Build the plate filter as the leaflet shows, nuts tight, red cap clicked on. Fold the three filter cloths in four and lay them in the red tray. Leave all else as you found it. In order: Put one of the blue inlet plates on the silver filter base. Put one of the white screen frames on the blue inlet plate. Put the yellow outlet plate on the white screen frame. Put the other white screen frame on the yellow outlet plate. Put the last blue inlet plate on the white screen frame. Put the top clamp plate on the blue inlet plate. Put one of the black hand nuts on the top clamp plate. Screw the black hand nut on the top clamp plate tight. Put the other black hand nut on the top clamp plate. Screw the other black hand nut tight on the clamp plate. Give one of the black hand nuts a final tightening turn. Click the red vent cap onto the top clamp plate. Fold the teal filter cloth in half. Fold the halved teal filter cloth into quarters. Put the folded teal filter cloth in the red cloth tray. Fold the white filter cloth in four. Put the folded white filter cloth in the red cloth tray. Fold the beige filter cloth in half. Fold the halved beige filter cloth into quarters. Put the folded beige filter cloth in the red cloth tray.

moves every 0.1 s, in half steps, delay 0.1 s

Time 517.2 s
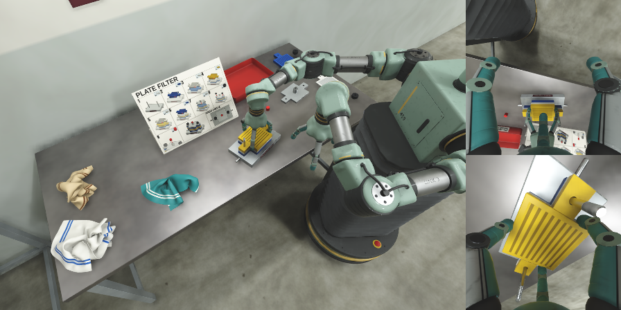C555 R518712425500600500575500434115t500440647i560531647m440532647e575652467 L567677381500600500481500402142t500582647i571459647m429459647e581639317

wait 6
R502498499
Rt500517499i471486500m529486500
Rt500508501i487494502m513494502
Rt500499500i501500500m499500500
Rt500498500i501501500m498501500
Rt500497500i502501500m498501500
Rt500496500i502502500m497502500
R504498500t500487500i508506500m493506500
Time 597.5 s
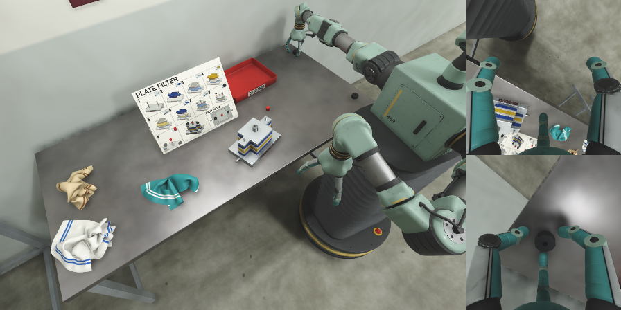C555 R589726606500600500427500432055t500464647i531518646m469517647e610658539 L571677350501600500518500402142t500582647i571459647m429459647e608639294

R500496494
R499496492
hold
hold
R502496495
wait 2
Rt500505500i497498500m504498500
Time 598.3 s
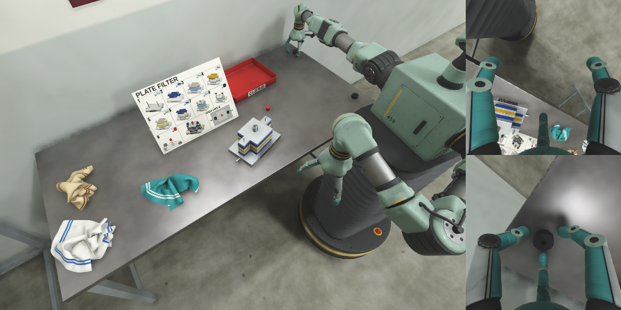C555 R588726605500600500427500432055t500464647i531518646m469517647e610659539 L571677350501600500518500402142t500582647i571459647m429459647e608639294

Rt500506500i496498500
Rt500506500i496498500m504498500
Rt500506500i496498500m504497500
Rt500506500i496498500m504497500
Rt500506500i496498500m504498500
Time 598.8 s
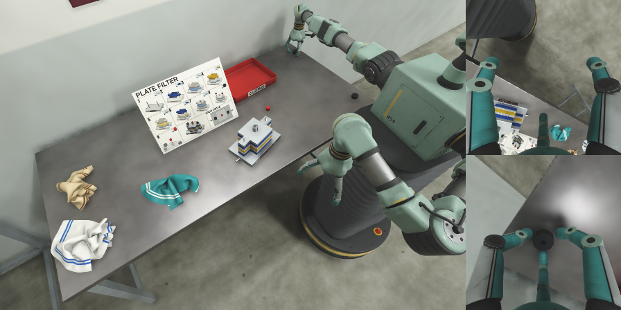C555 R588726605500600500427500432041t500473647i525515646m475514647e610659539 L571677350501600500518500402142t500582647i571459647m429459647e608639294

Rt500506500i496498500m505498500
Rt500506500i496498500m505498500
Rt500501499i501500500m504497500
Rm504497500
Rt500499499m504497500
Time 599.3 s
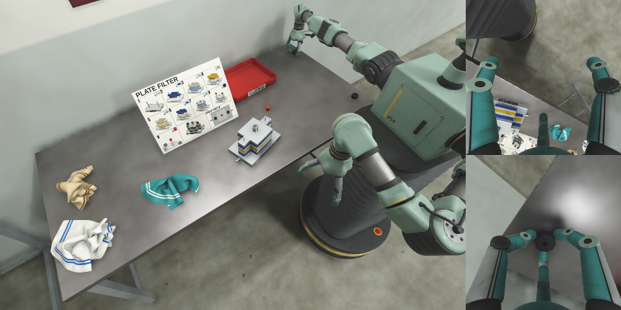C555 R588726605500600500427500432033t500477647i524515647m481511647e610659539 L571677350501600500518500402142t500582647i571459647m429459647e608639294

Rm505498500
Rm505498500
Rm501500500
Rt500506498i492495497m507496496
Rt500508497i489494496m509495495
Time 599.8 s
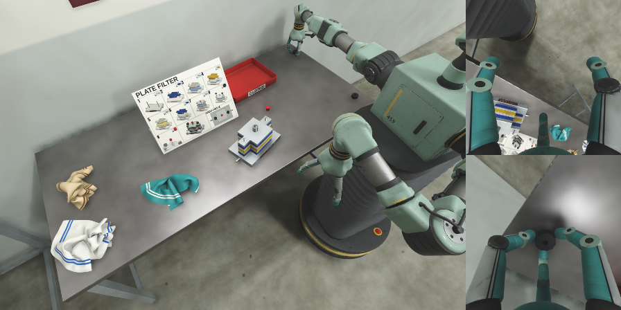C555 R588726605500600500427500432030t500477646i525514647m485509647e610659539 L571677350501600500518500402142t500582647i571459647m429459647e608639294

hold
Rt500508497i488493496m510495495
Rt500510496i487492494m512494493
Ri486491494m513493493
hold
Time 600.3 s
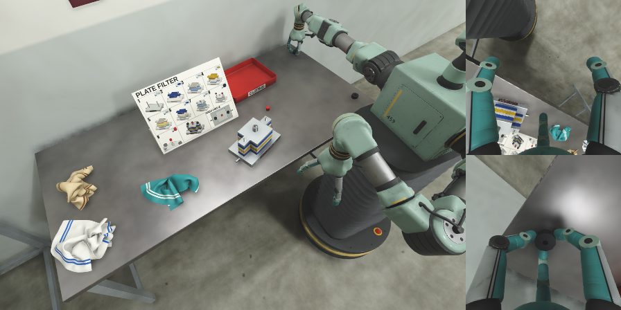C555 R588726605500600500427500432027t500478646i523514646m486508645e610659539 L571677350501600500518500402142t500582647i571459647m429459647e608639294

Rm512494494
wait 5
Rt500506498i492495497m507497497
Rt500501500i499499500m501500500
Rt500499500i501501500m499501500
Rt500497500i502501500m498501500
Rt500496500i503502500m497502500
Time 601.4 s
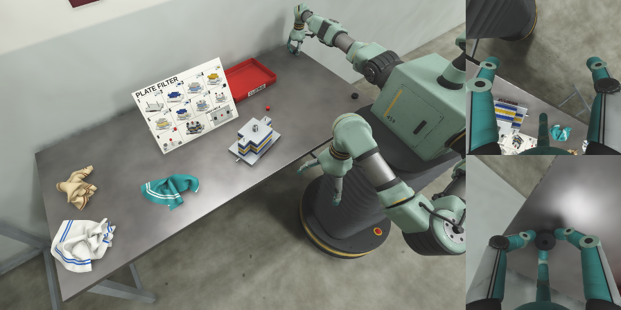C555 R588726605500600500427500432031t500477646i525515647m485508646e610659539 L571677350501600500518500402142t500582647i571459647m429459647e608639294

Rt500493500i506503500m491505500
Rt500492500i506503500m488507500
Ri503501500
Ri499499500
Rm497502501
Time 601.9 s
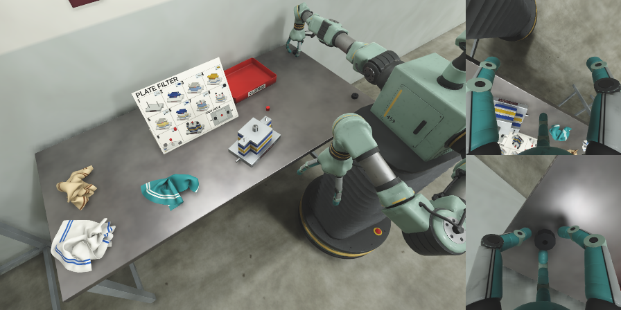C555 R588726605500600500427500432050t500468646i530518647m473515646e610659539 L571677350501600500518500402142t500582647i571459647m429459647e608639294

R504492500e489492500
R507488502503504501500e474476495
R511488494501502502500e468454495
R510494488498500501500e477450496
R509498484
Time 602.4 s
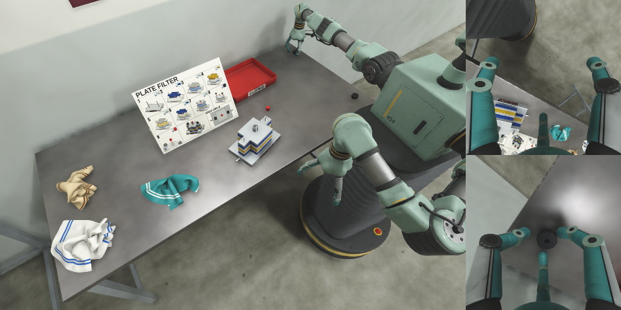C555 R589725606499600501426500433050t500467646i528517647m471516647e607653538 L571677350501600500518500402142t500582647i571459647m429459647e608639294

hold
R504498494499498498500
hold
hold
hold
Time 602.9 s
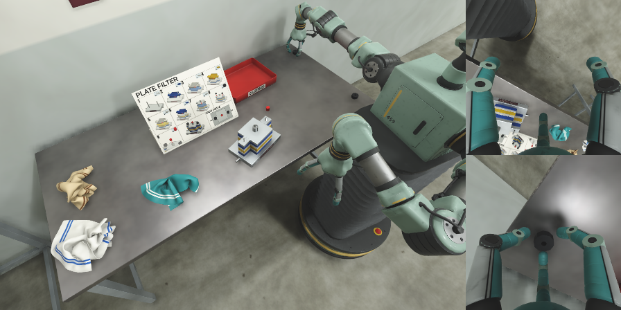C555 R590725604500600500427500432050t500467646i528516647m471516647e606650538 L571677350501600500518500402142t500582647i571459647m429459647e608639294

hold
hold
hold
R502498495
hold
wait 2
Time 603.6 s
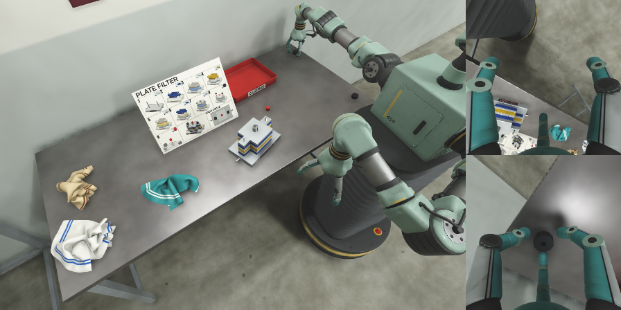C555 R589725604500600500427500432050t500467646i528516647m471516647e606650538 L571677350501600500518500402142t500582647i571459647m429459647e608639294

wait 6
Rt500504500i496498500m504498500
Rm505497500
Rt500505500i496497500m505497500
Rt500504500i496497500m505497500
Rt500504500i496497500m505497500
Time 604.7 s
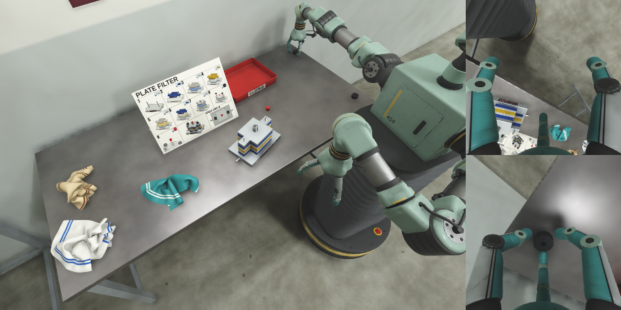C555 R589725604500600500427500432042t500471646i525515647m475514647e606650538 L571677350501600500518500402142t500582647i571459647m429459647e608639294

Rt500504500i496498500m505497500
Rt500504500i495498500m505497500
Rt500504500i496498500m505497500
Rt500501500i499499500m502499499
Rt500506497i492495496m509495495
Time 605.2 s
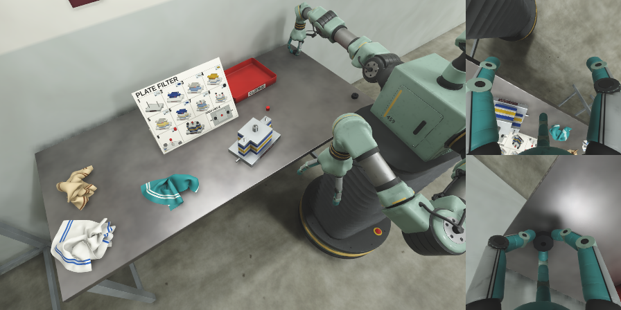C555 R589725604500600500427500432030t500477647i521512647m481511648e606650538 L571677350501600500518500402142t500582647i571459647m429459647e608639294

Rt500512495i484491492m517491491
Rt500516493i479489488m521488488
hold
hold
Ri481490490
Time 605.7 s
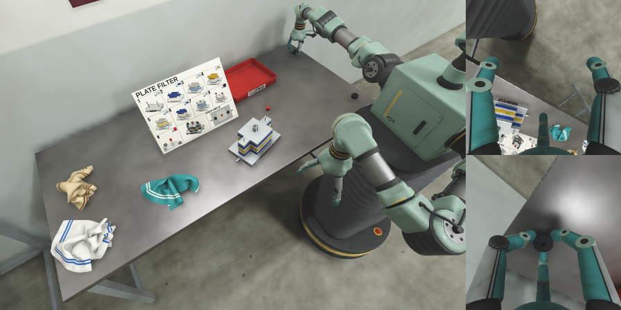C555 R589725604500600500427500432027t500478646i519510646m482510646e606650538 L571677350501600500518500402142t500582647i571459647m429459647e608639294

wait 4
R505482496 L505498496500502500500
R504466494 L507498491
R505444490500498500500 L511498483500506500500
R506430483500494500500 L515498477500508500500
R505424464500488500500 L517498472500510500500
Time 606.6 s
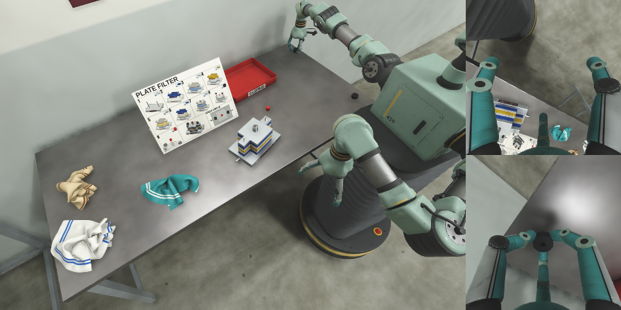C555 R590719603500600500427500431027t500478646i519510646m482510646e606641538 L572677348501600500515500401142t500582647i571459647m429459647e610639293

R504422443500482500500 L519498471500512500500
R499426419500476500500 L520498469500512500500
R494430400500474500500 L520498469501512502500
R492440390500470500500 L520498467501512502500
R492448388498468501500 L520498467501512502500
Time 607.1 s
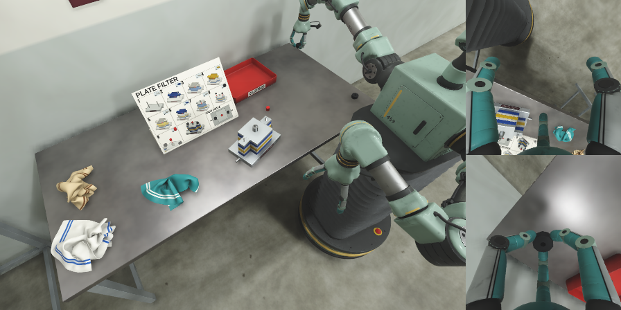C555 R589706589500600500438500422027t500478646i519510646m482510646e607612530 L575678342500600500508500400142t500582647i571459647m429459647e614639288

R490456390498466501500 L520496467500512500500
R489460393498462501500 L520496469500512500500
R487462394498460501500t500515493i481491490 L520498469500512500500
R485464394498458501500 L520498469500512500500
R483466393498458501500 L520498467500512500500
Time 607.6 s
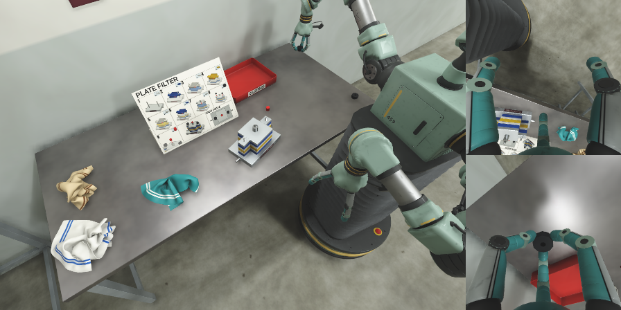C555 R587698568500600500460500408027t500478646i519510646m482510646e609594519 L578677336500600500499500400142t500582647i571459647m429459647e620639283

R478468393500458500500 L520498467500514500500
R476472391500458500500 L520498467500514500500
R475474390500458500500 L520498467500512500500
R473476390498458501500 L520498467500512500500
R473478390498458501500 L520498469500512500500
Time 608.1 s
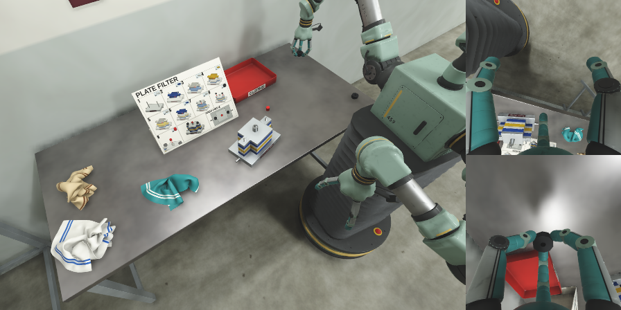C555 R582694550500600500484500401027t500478646i519511646m482510646e610584510 L581678331500600500492500400142t500582647i571459647m429459647e624638279

R472480393498458501500 L522498468500512500500
R471482391498458501500e507468461 L522498468500512500500
R471482391500458500500e528478483 L520498467500512500500
R470484394500458500500e541486501 L520498467500512500500
R469484396500460500500e538494509 L520498469500514500500
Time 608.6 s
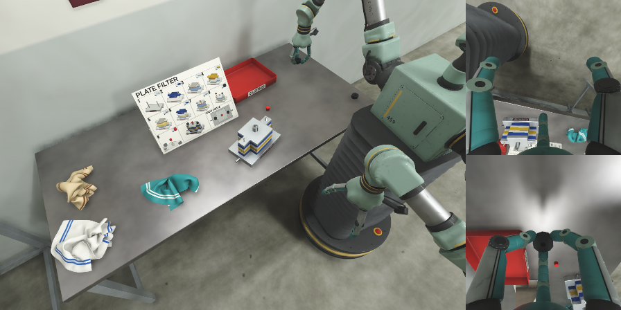C555 R576690528500600500513500401027t500478646i519511646m482510646e610577502 L584678324500600500483500401142t500582647i571459647m429459647e630637275

R467484397500460500500e522498507 L520498469500514500500
R465484396500460500500e506498500 L520498469500512500500
R465486396498460501500m520487488e493498494 L520498467500512500500
R464488394498460501500e486502497 L520498467500512500500
R465488396498460501500e482508503 L520498467500512500500
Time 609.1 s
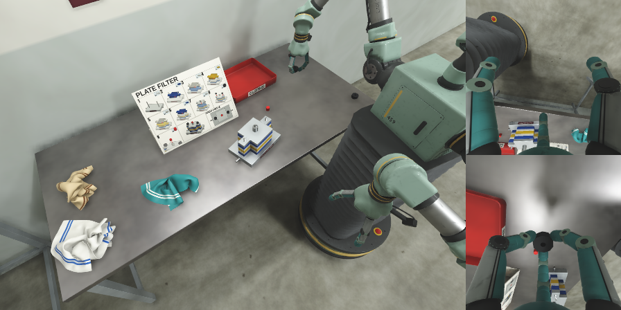C555 R568688506500600500542500409027t500478646i519510646m482510646e614575502 L588678318500600500474500403142t500582647i571459647m429459647e638637271

R464488394498460501500e476516511 L520498467500512500500
R461488397500460500500e470522516 L520498469500512500500
R458490396498460501500e460528519 L520498469500512500500
R456490397500460500500e450534521 L520498469500512500500
R456492397498460501500i481492491e441540520 L520498467500512500500
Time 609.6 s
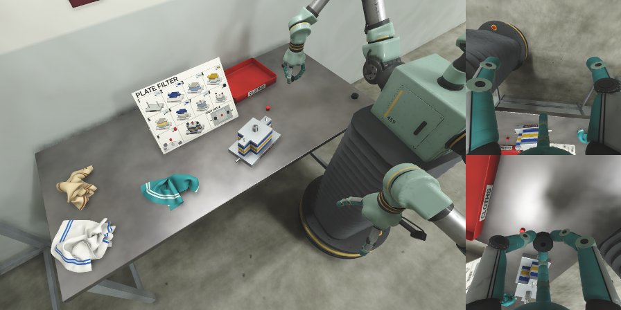C555 R561686488501600500562499422027t500478646i519510646m482510646e611578503 L591678312500600500467500406142t500582647i571459647m429459647e643636269

R456492397498460501500e433544515 L520498467500512500500
R455492397499460503500e426548509 L520498469501514502500
R455492397499460503500e421548500 L520498469501512502500
R456494407499464503500e422544493 L517496472500512500500
R462494418498468501500e430532479 L516496475500510500500
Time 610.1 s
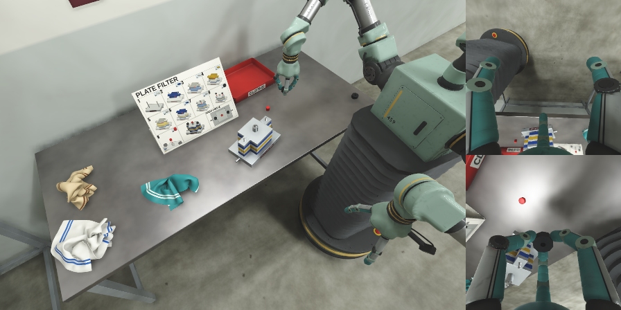C555 R551685466500600500583500444027t500478646i518511646m482510646e595587505 L595678305500600500458500409142t500582647i571459647m429459647e651636266

R470496437498474501500 L512496481500508500500
R477496451498480501500 L511498485500506500500
R487498471
hold
R500498496
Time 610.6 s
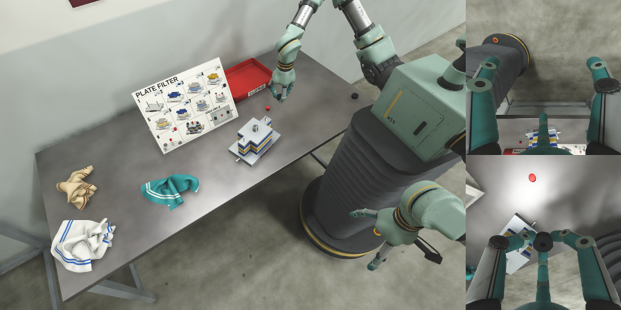C555 R546685456500600500589500455027t500478646i518511646m482510646e588589501 L596678302500600501455500411142t500582647i571459647m429459647e654636265

hold
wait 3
R501498504
hold
hold
hold
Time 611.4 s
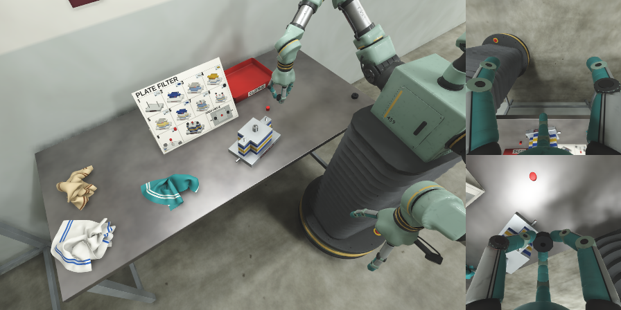C555 R546685456500600499589500455027t500478646i518511646m482510646e588590501 L596678302500600500455500411142t500582647i571459647m429459647e654636265

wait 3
R502498499500498500500 B500501499
B501501498
R501498497 L503498501 B501501497
R499496496500498500500 B502502496
R499498496 B502503495
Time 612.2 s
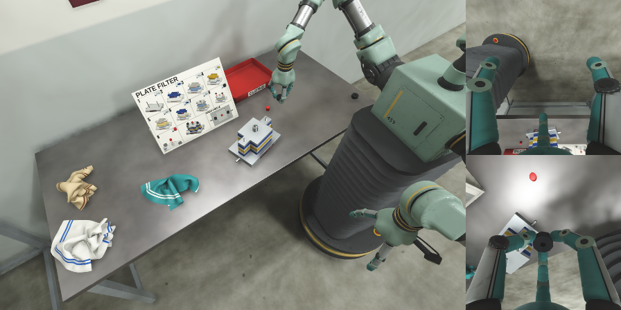C555 R546685456500600499589500455027t500478646i518511646m482510646e588590501 L596678302500600500454500411142t500582647i571459647m429459647e653636264

R499496496500496500500 B502503493
R500498494 B502503493
R500498496500496500500 B503503492
R498498494500496500500 B504504491
R495498493500494500500 B504504490
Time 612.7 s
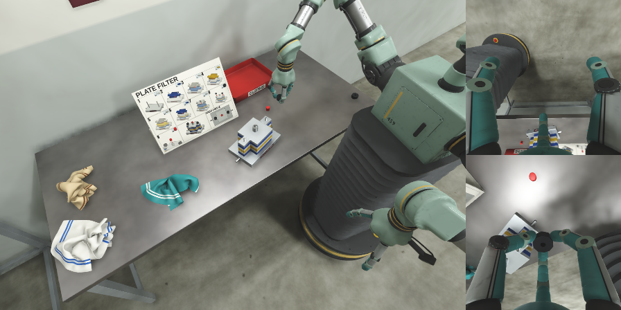C555 R546685457500600499589499455027t500478646i518511646m482510646e589590500 L592678302500600500452500413142t500582647i571459647m429459647e648636263

R495498491500494500500 B504505489
R496496491500494500500t499515493i482491491m520488488 B504505489
R498496490500494500500 B504506487
R496496489500494500500 B505506487
R496498489500492500500 B505506485
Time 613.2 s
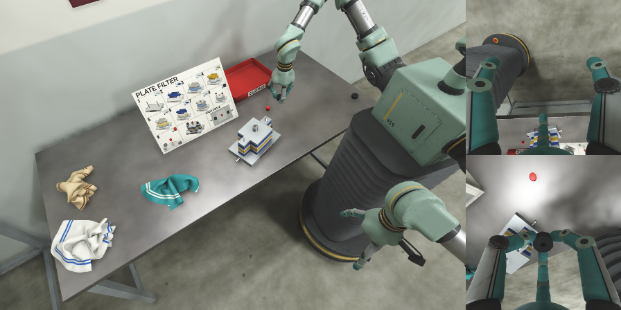C555 R546685457501600499589499455027t500478646i518511646m482510646e591590498 L587678302500600500448500415142t500582647i571459647m429459647e641636260

R493498488501492502500 B505507485
R493498488500492500500 B505507484
R493496488501492502500 B506508484
R494496485500490500500 B507508483
R492498486500490500500 B507508481
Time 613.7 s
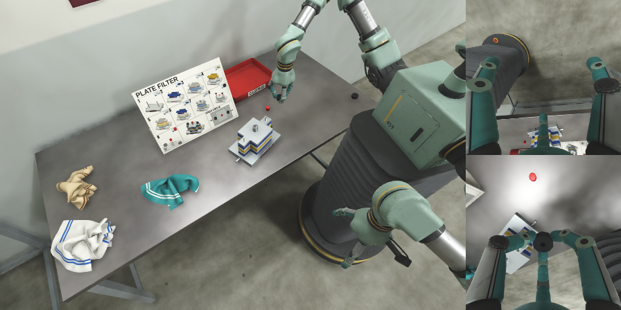C555 R546685456500600500589500455027t500478646i518511646m482510646e592589496 L580678302500600500443500418142t500582647i571459647m429459647e632636258

R492498484500490500500 B507508481
R492498484500490500500 B507509480
R492498484498490501500 B507509480
R491496482500488500500 B508509479
R491496482500488500500 B508509478
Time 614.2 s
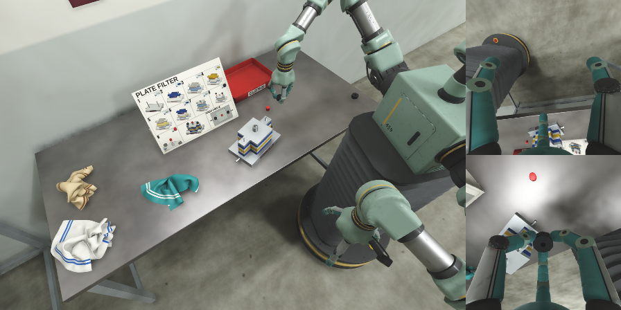C555 R546685456500600500589499455027t500478646i518511646m482510646e594590494 L572678303500600500438500421142t500582647i571459647m429459647e622636256

R489498483500488500500 B508510477
R488498481500488500500 B508510477
R490498480499488503500 B509511477
R490498480501488502500 B509511476
R490498480500488500500 B509511476
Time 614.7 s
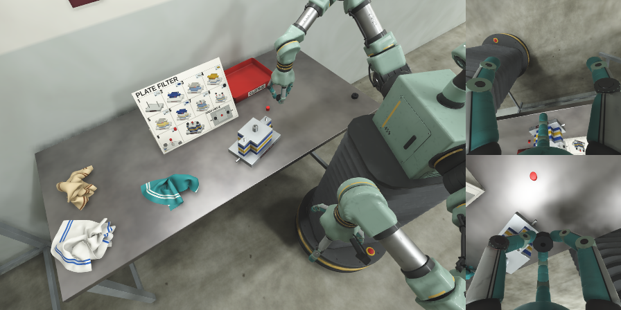C555 R546685456500600500589500455027t500478646i518511646m482510646e596590491 L562678305500600500432500426142t500582647i571459647m429459647e609636253

R490496480500486500500 B509510476
R490496480500486500500 B509511475
R488498481500486500500 B509511474
R488498479500486500500 B509512474
R487498477498486501500 B509511474
